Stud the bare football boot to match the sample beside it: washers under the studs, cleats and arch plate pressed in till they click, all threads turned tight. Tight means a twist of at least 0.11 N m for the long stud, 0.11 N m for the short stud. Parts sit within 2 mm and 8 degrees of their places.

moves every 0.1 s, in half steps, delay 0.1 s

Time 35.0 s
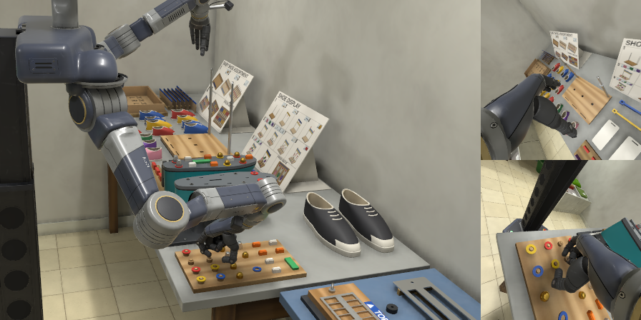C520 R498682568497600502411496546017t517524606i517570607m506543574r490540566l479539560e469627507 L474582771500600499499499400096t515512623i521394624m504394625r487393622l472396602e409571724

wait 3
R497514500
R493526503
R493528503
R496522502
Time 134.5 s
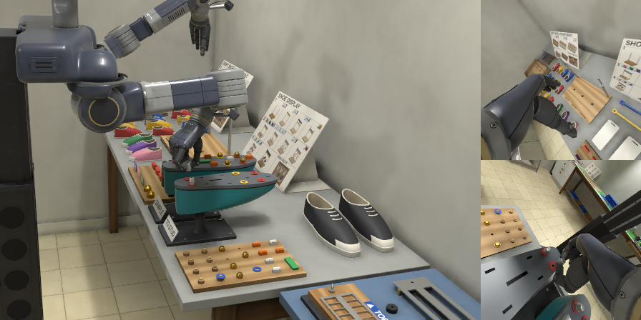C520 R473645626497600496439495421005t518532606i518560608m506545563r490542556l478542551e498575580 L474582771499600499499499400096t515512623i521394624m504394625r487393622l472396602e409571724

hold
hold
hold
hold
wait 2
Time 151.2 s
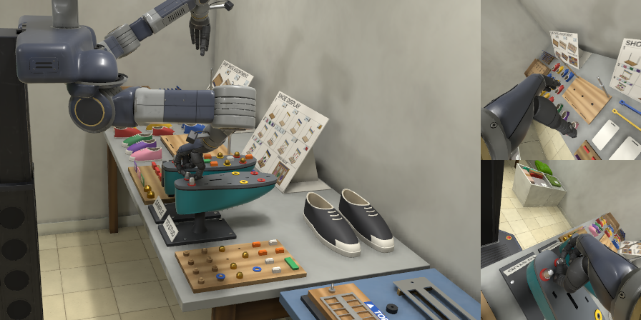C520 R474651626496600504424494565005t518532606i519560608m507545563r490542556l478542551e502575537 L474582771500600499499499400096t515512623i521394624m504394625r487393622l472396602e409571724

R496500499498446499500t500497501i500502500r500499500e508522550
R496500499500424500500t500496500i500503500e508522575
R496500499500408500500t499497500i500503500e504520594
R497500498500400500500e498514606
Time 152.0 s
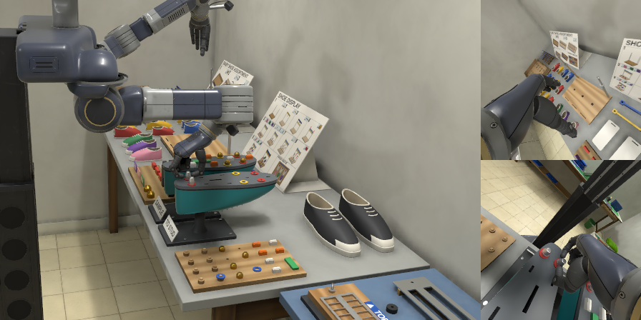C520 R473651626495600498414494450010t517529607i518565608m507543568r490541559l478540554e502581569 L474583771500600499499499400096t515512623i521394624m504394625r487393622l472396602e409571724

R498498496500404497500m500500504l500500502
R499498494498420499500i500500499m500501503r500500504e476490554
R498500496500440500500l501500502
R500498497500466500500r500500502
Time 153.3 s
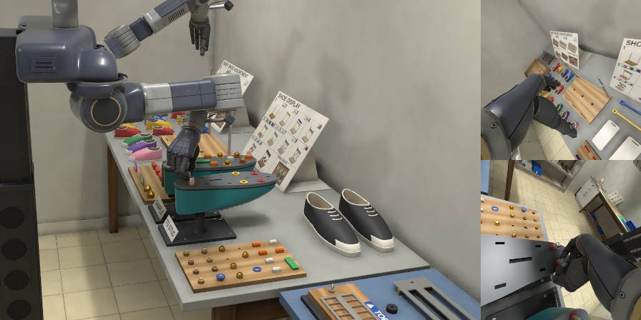C520 R473651625498600495467494406006t517531607i518560609m507544574r491540566l479539560e496579585 L474583771500600499499499400096t515512623i521394624m504394625r487393622l472396602e409571724

R498498499500540500500t502509496i502493496m500500497l500500497
R498498499500562500500m500500497e516514467
R501500498502586501500t501509496i501491496m500500497r500500497l501500497e523512443
R501500498503604500500m500500497e531510419
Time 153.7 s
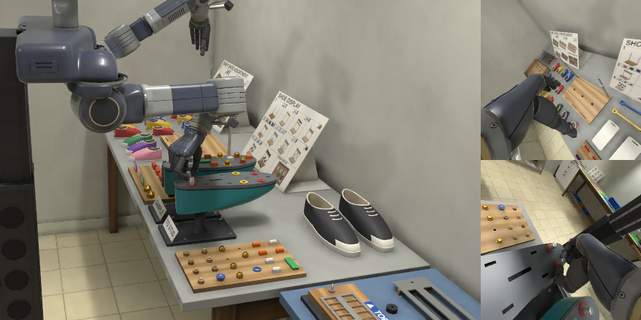C520 R473651626497600495436494424005t517532606i519560607m507544571r491540564l479539557e498580581 L474583771500600499498499400096t515512623i521394624m504394625r487393622l472396602e409571724

R502500497501614498500t501509496m500500497r499500497l501501498e529508400
R500500497500616500500m500500497r499500497l500500498e523506389
R500500497502616501500m500500497l500500498e513498382 Le504502498
R500500497502612501500t502509496m500500497r500501497l500500498
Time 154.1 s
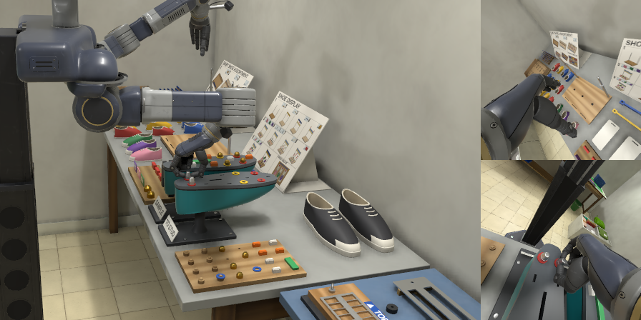C520 R473651626495600499400495497005t517533606i518560607m507544567r490540560l479540554e503581561 L474583771500600499499499400096t515512623i521394624m504394625r487393622l472396602e409571724

R500500497502594501500e496486409
R498500496502572501500m500501498r500501498l500501498
R498500496500540500500
hold
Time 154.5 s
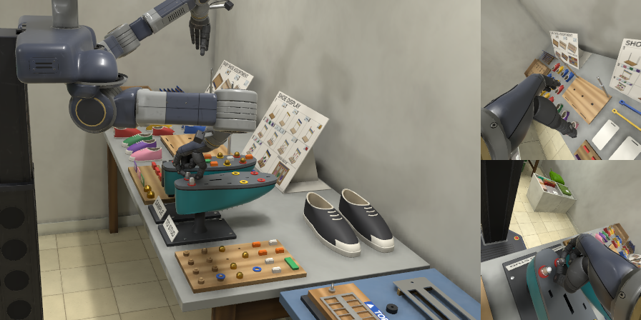C520 R474651626495600503418495557005t517533606i518560608m507544564r490541557l479540552e503578541 L474582771500600499499499400096t515512623i521394624m504394625r487393622l472396602e409571724

Rm500500499r500501499l500501499
Rt502508496i502492496
Rt501507497i501493497
R495500497503494500500t500502499i500498499
R495500497500486500500t500499500i500501500m500500501r500499501l500499501
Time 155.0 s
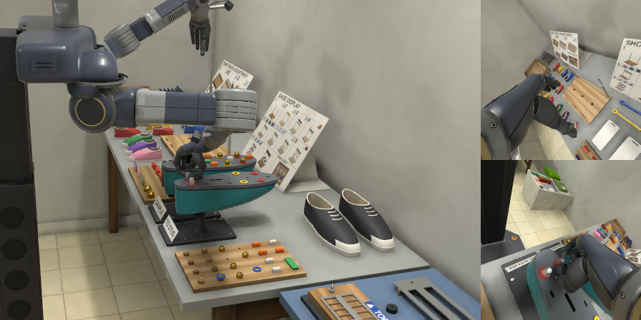C520 R474651626496600502419495558005t517533606i518560608m507545563r490542556l478541551e503577539 L474583771500600499499499400096t515512623i521394624m504394625r487393622l472396602e409571724

R497500498500470500500t500497501i500502500e505510528
R496500499500450500500t500496500i499503500
R496500499500430500500e505516572
R497500498500414500500i500502500
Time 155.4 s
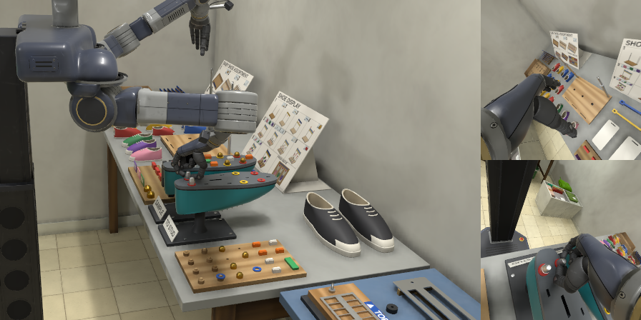C520 R474651626495600502408495539009t517530607i518562608m507545564r490541557l478540552e504580545 L474582771500600499499499400096t515512623i521394624m504394625r487393622l472396602e409571724

R497498498500404500500m500499502r500500502l501500502e495510600
R497498498500400500500t501501500i500501500m500499506r500500504l501498503e487498608
R498498496501400498500l501499505
R498498496501400498500m500500506r499501504l500499503e475494593
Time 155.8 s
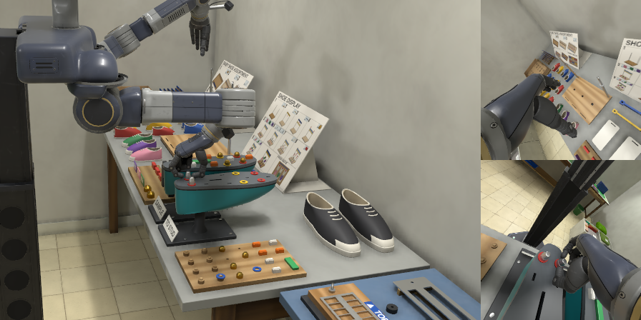C520 R473651626494600499404494471011t517528606i518564608m507544566r490541559l479540553e503581565 L474583771500600499499499400096t515512623i521394624m504394625r487393622l472396602e409571724

R496498495498404499500m499500505r500500504l500499502
R498498496500408497500r500500503l500500502e473486569
R498500496500424497500r500500502
R498500496498444499500m500500501r500500502e483490534
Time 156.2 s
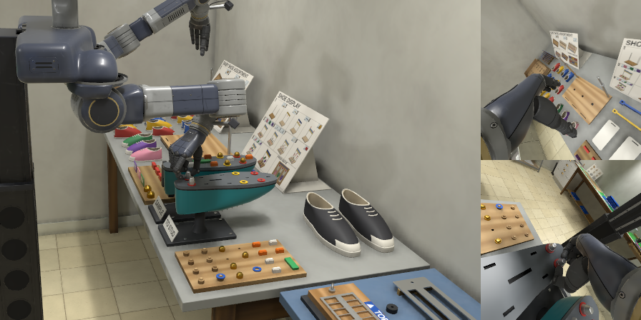C520 R473651626497600496447495415010t517529606i518565608m506543573r490541564l478538557e498580582 L474583771500600499499499400096t515512623i521394624m504394625r487393622l472396602e409571724

R500498497500470500500l501500502
R500498497r500499501
Rl500500501
hold
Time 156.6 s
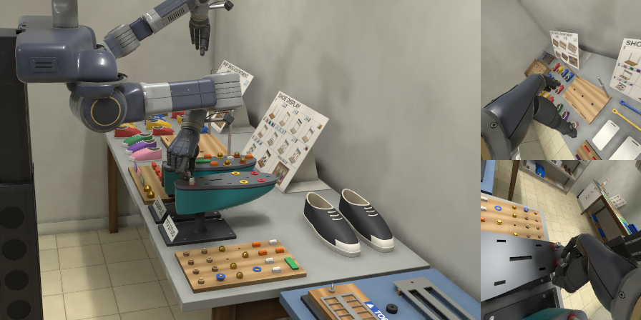C520 R473651625498600495472495404010t518529606i518565608m506543574r490540566l479539560e496578586 L474582771500600499499499400096t515512623i521394624m504394625r487393622l472396602e409571724

Rt500504500i500496500
Rt500505500i500495500
R500500497500502500500i501495500
R500500497500504500500t500498500i501494500
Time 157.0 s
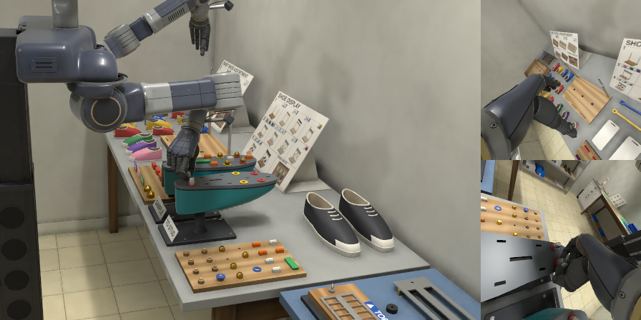C520 R473651625498600495471495404006t517532607i518562608m506543574r490540566l478539559e496578586 L474583771500600499499499400096t515512623i521394624m504394625r487393622l472396602e409571724

R498500496500506500500t500500498i500497498
R498500496500512500500t501504497i501495496m500500498r500501498l501501498
R500500497500520500500t501509496i501493495m500500497r500500497
R500498500500540500500m500500497r500500497l501501497e508502481
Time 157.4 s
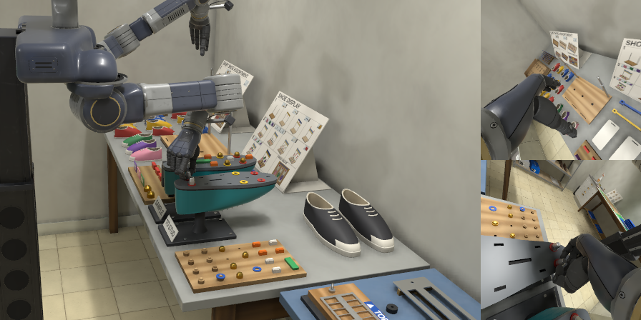C520 R473651625498600495464494407005t517532606i518560607m506543573r490541565l479539558e496579585 L474582771500600499499499400096t515512623i521394624m504394625r487393622l472396602e409571724

R501498498501562498500t501509496i501492496m500500497r500500497
R501500498501586498500m500500497r500500497l500500498e523514443
R501500498500606500500i502491496m500500497r500500497l500500498e530512420
R501500498502616501500m500500497r500500497l500500498e529510400
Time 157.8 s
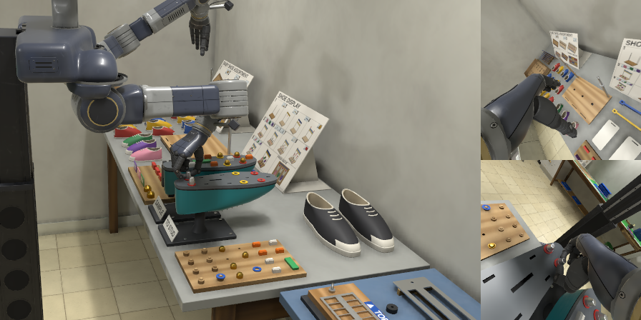C520 R473651626496600496422495437004t517533606i518560607m506543569r490540561l479540556e499580577 L474582771500600499499499400096t515512623i521394624m504394625r487393622l472396602e409571724

R500500497502618501500e524506387
R501500496500616500500m500500497r500501497l500501498
R501500496500612500500e503490386 Le501500498
R500500497502594501500
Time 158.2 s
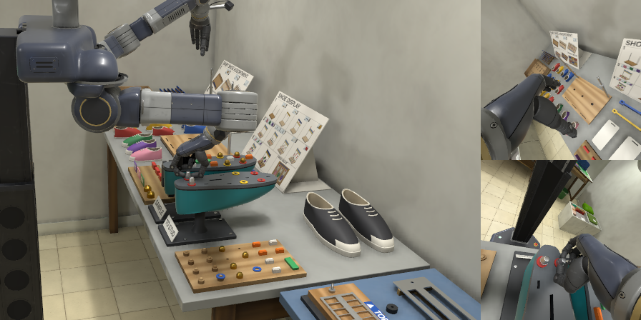C520 R474651626495600500402495519004t517533606i519560608m506543565r490541558l479541553e504581554 L474583771500600499498499400096t515512623i521394624m504394625r487393622l472396602e409571724

R498500496502572501500t502508496m500501498r500501498l500501498e493482431
R498498496502540501500
hold
Rm500501499r499502499
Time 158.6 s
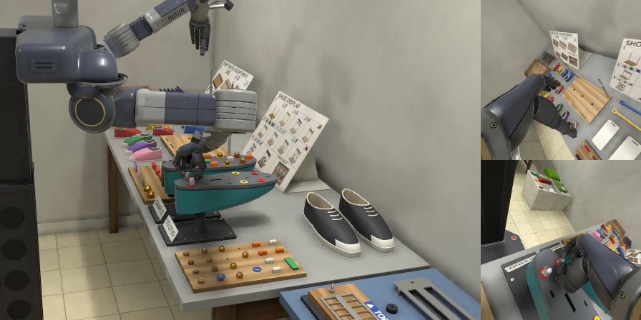C520 R474651626495600503419494559005t517533606i519560608m506544563r490542556l478542551e503577539 L474582771500600499499499400096t515512623i521394624m504394625r487393622l472396602e409571724

hold
R495500497t502507497i501493497r500501500
R495500497500494500500t500502499i500498499r500499500
R495500497500486500500t500499500i500501500m500499501
R495500497500468500500t500498500i500502500r500499500
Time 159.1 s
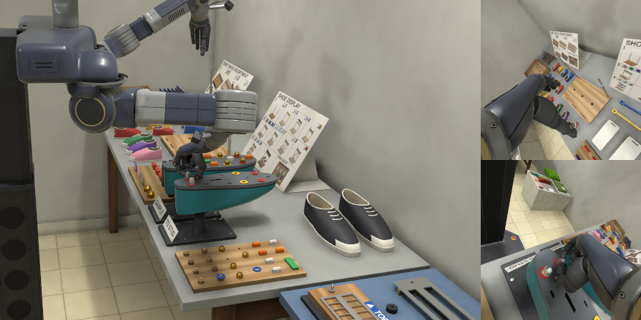C520 R474651626495600503418494557005t517533606i519560608m506545562r490543556l478542551e503578539 L474583771500600499499499400096t515512623i521394624m504394625r487393622l472396602e409571724

R496500499501450498500t500496501i500503500e506512551
R496500499501430498500
R497498498498414499500t500498500e503514593
R497498498498404499500e496506603
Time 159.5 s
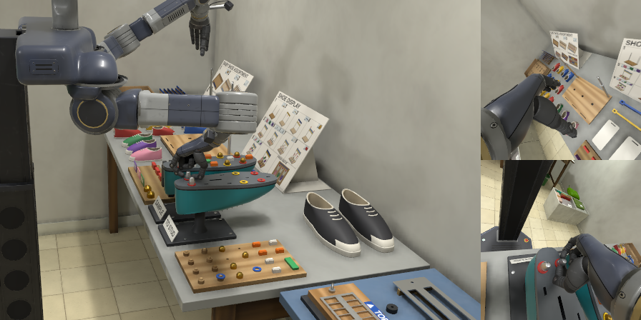C520 R473651626495600502403495525010t517529607i519563608m506544563r490542556l478542551e504581549 L474583771500600499499499400096t515512623i521394624m504394625r487393622l472396602e409571723

R497500498500400500500t500501499i499501500m500499505r500500503l500498504e488500607
R498500496500400500500m500500506r500499504l500499503
R498498496498400499500m500500506r500498507l501498506e474492595
R496500495500402497500m500500506r500499505
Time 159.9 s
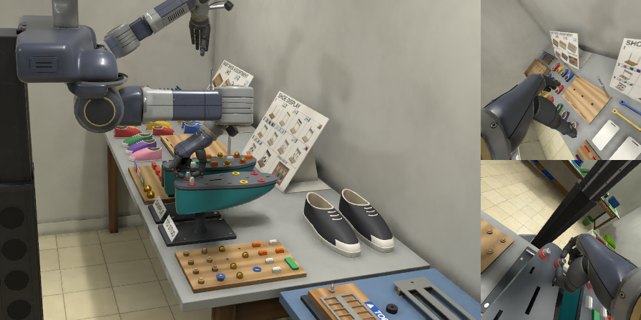C520 R473651626495600498411494454010t517529606i518564608m506543567r490542558l478540553e502582570 L474583771500600499499499400096t515512623i521394624m504394625r487393622l472396602e409571724

R498500496500408497500r500500504l500500503e472484571
R498500496500424500500m500500503r500500502l500500502
R501498496500444500500m500500502r500500502l500500502
R501498496498470499500r500500502
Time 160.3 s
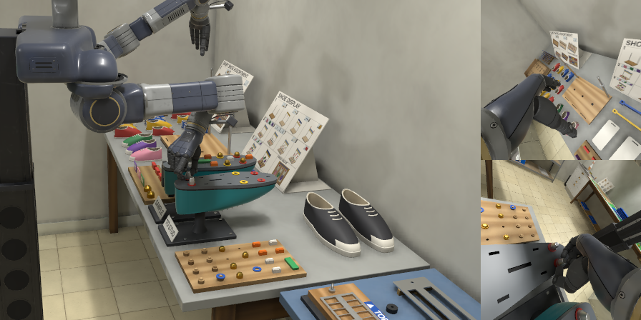C520 R473651626497600495459495409010t517529606i518565608m506543573r490540564l478540558e496579584 L474582771500600499499499400096t515512623i521394624m504394625r487393622l472396602e409571724

hold
R500500497500498500500
hold
hold
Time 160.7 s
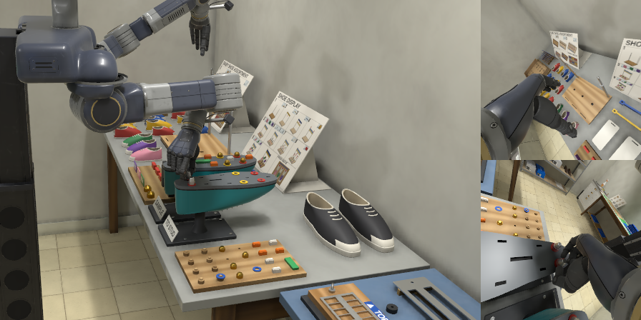C520 R473651625498600495472494404010t517529606i518565608m506543574r490540566l478539559e495579586 L474583771500600499499499400096t515512623i521394624m504394625r487393622l472396602e409571724

R497498498501502498500t500504500i500495499
R497498498501504498500t500505500
R497498498500504500500i501495500
R498500496500506500500t500498500i500499500
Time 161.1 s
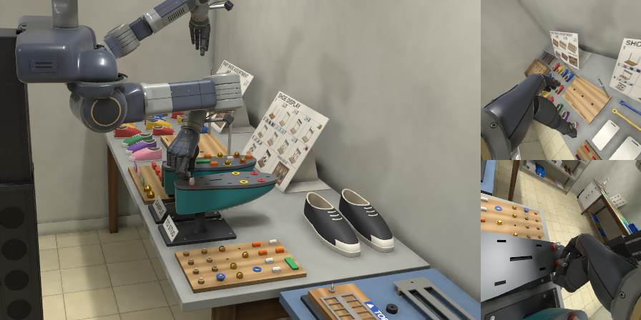C520 R473651625499600495471495404006t517532606i518562608m506543574r490540566l478539559e496578586 L474583771500600499499499400096t515512623i521394624m504394625r487393622l472396602e409571724

R498500496500512500500t501502498i501497498m500500499r500500499
R500500497500520500500t501506497i501494496m500500497r500500497l501500497e504502491
R498500499500540500500t501509496i501492496
R498500499500562500500m500500497r500500497e514506466
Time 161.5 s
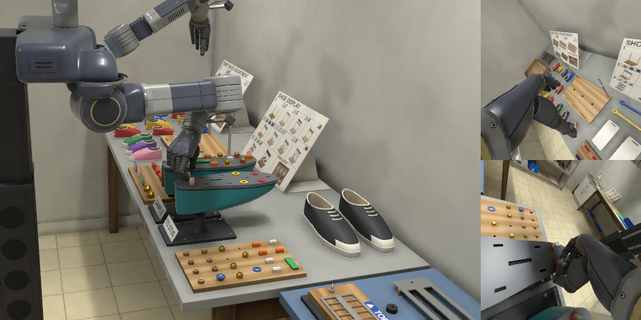C520 R473651625498600495462494408005t517532606i518560607m506543573r490540565l479539559e496579585 L474582771500600499499499400096t515512623i521394624m504394625r487393622l472396602e409571724

R500500497502586501500t501509496i501492497m500500497r500500497l501500498
R501500498501606498500m500500497l500500498e531514419
R500500497500616500500m500500497r500500497l500500498e528510402
R500500497502616501500t502509496m500500497r500500497l500500498e523504386
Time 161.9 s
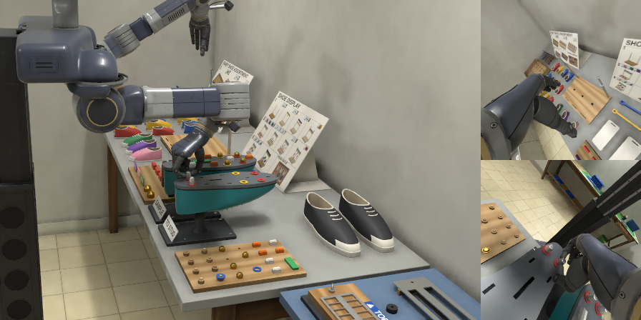C520 R473651626496600497416495446004t517533606i518560607m506543569r490540561l479539555e501581573 L474583771500600499499499400096t515512623i521394624m504394625r487393622l472396602e409571724

R500500497502616501500e514500380
R500500497500612500500m500500497r500501498l500501498e503492386
R498500496500594500500
R498500496501570498500e493482431
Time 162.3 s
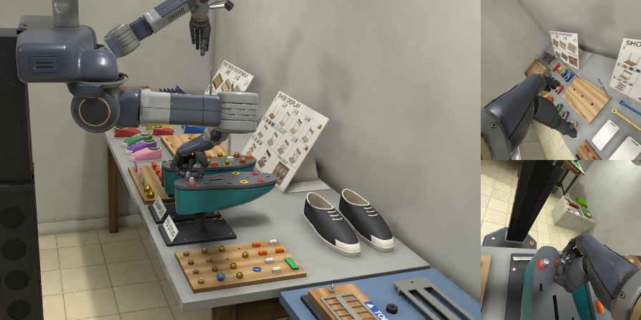C520 R474651626495600501404495529004t517533606i518560607m506543566r491540558l479540553e504580548 L474582771500600499499499400096t515512623i521394624m504394625r487393622l472396602e409571724

R497500498503538500500m500501498r499501499l500501499
R497500498502514501500
R495500497500502500500
Rm500501499r500501499l500501499
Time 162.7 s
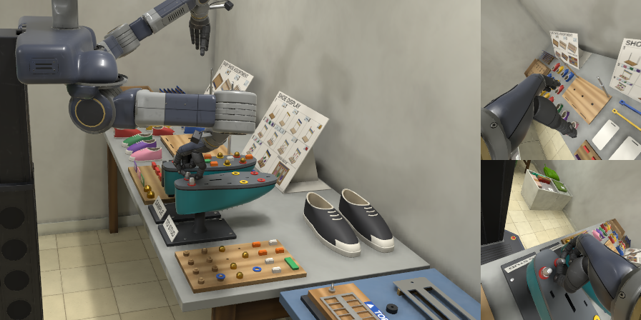C520 R474651626495600503420494559005t517532606i518560608m506544563r490542557l478541552e503578539 L474582771500600499499499400096t515512623i521394624m504394625r487393622l472396602e409571724

Rt501507496i501494497
R495500497501492498500t500502499i500498499
R495500497501484498500t500499500i500501500m500499501r500499501l500499501
R494500498500468500500t500497501i500502500e505510531
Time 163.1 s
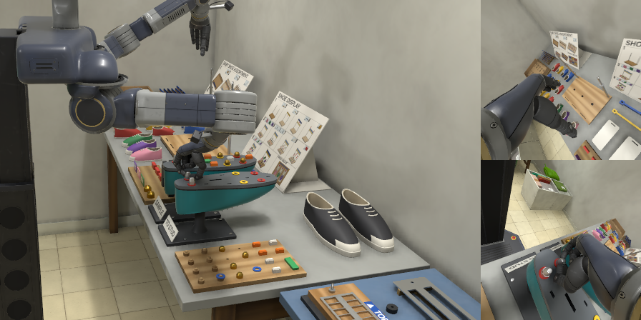C520 R474651626496600503419495558005t517532606i518560608m506545562r490542556l478542551e503578539 L474583771500600499499499400096t515512623i521394624m504394625r487393622l472396602e409571724

R496500499500450500500t500496500i500503500
R496502499500428500500e505518575
R497502498500412500500
R497498498501402498500t500500499i499502500m500500503r500500502l501500502e494506604
